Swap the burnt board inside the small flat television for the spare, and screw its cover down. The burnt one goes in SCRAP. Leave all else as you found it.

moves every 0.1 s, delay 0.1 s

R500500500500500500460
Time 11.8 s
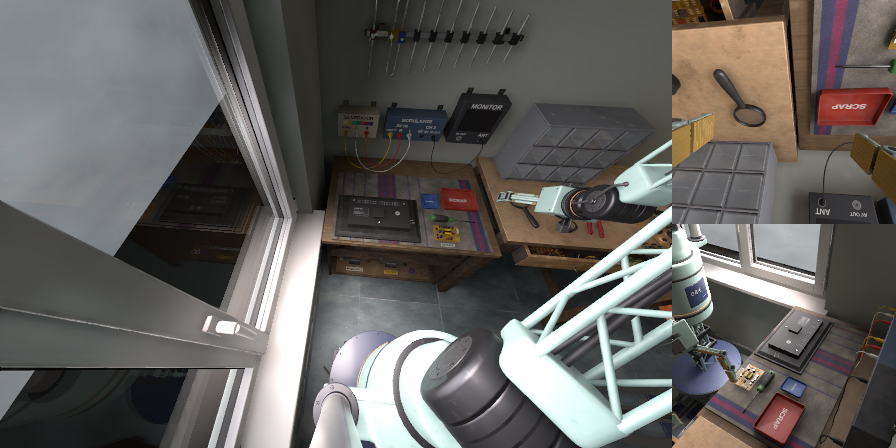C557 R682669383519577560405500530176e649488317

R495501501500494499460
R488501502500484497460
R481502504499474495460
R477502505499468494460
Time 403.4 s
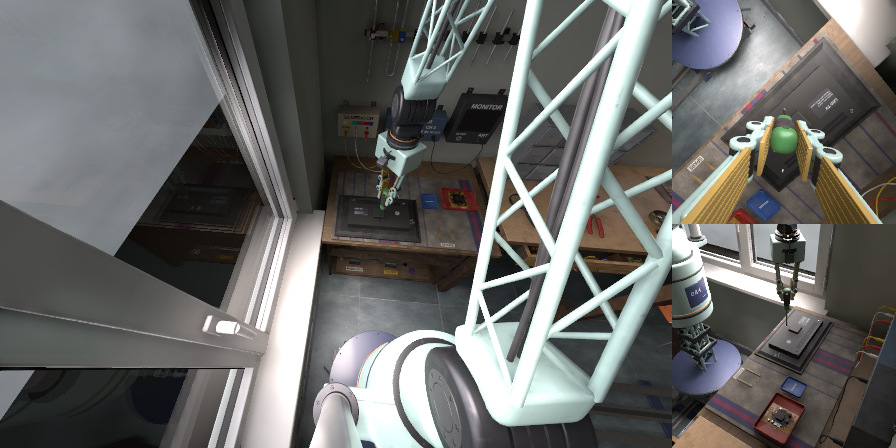C557 R548659384500600500459500591030e550466338

R500503500500542500500
R500503500500542500500
R500503500500542500500
R500503500500542500500
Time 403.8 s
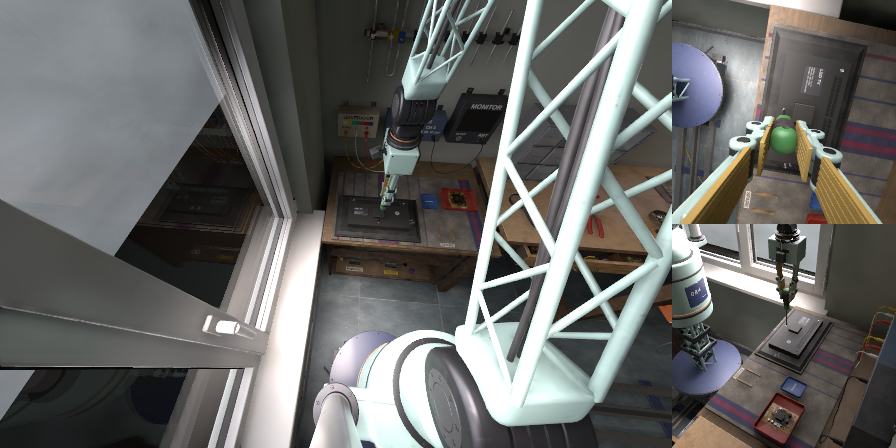C557 R548659384500600500519500598030e550466337

R500503500500542500500
R500503501500541500500
R500503500500542500500
R500503500500542500500
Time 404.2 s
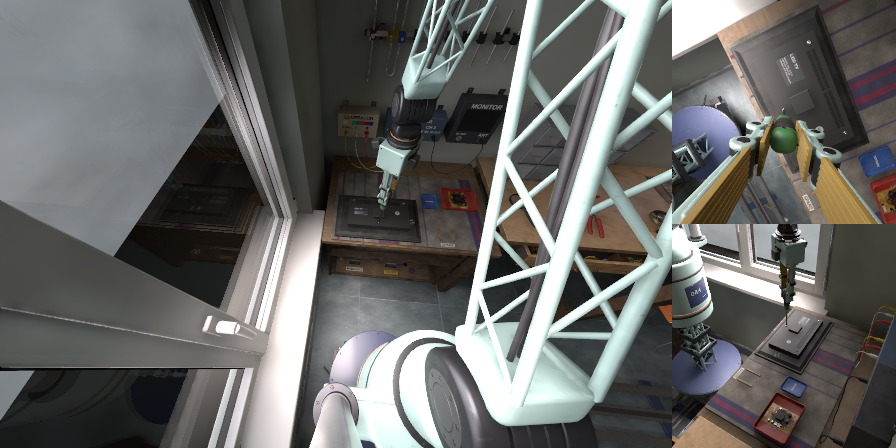C557 R548659384500600500572500569030e550466338

R500503500500542500500
R500503500501542500500
R500503500501542500500
R501503500500542501500
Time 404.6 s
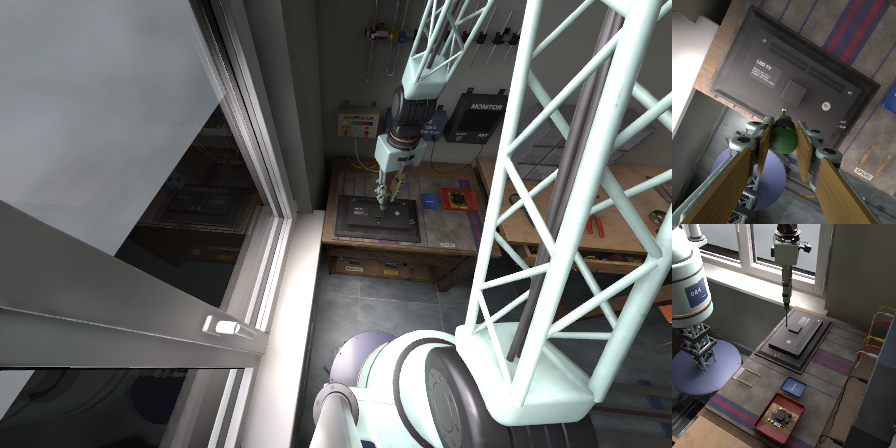C557 R548659384500600500599500514030e550466338

R501503500500542501500
R500503500500542500500
R500503500500542500500
R500503500500542500500
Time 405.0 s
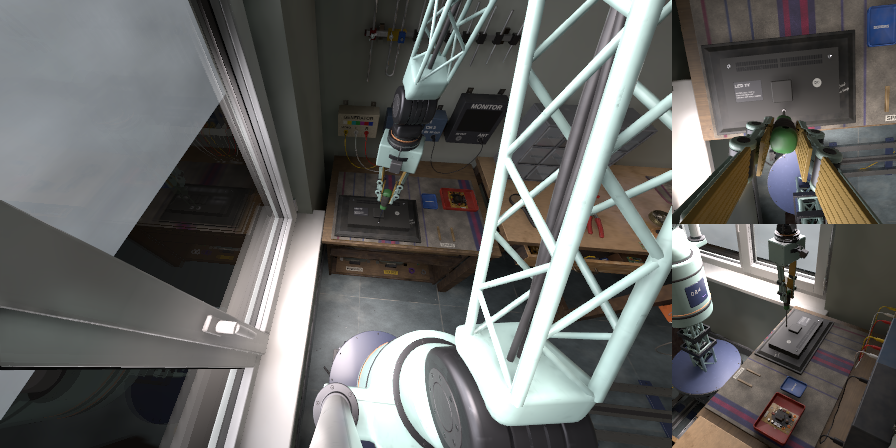C557 R548659384500600500589500454030e550466338

R500503499501542501500
R500503499500542501500
R500503500500542500500
R500503500500542500500
